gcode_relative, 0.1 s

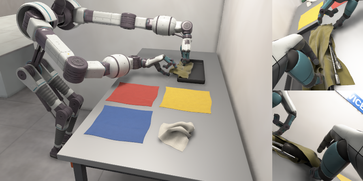R 928 -49 905, 80 -2 -60, 60 -1 80, 32, tips 22 22 153, 22 95 155, 9 54 93. L 1002 137 903, 0 0 -100, -22 98 0, 17, tips 21 -32 154, 23 -85 155, 9 -54 93. Base. Camera 1040 -1446 1435, -22 87 -44, 97 24 0

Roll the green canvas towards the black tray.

T1 G91 G1 X1.5 Y0.0 Z0.4 A0.0 B0.0 C0.0 S35.7
T2 G91 G1 X0.4 Y-0.2 Z-0.6 A0.0 B0.0 C0.0 S16.9
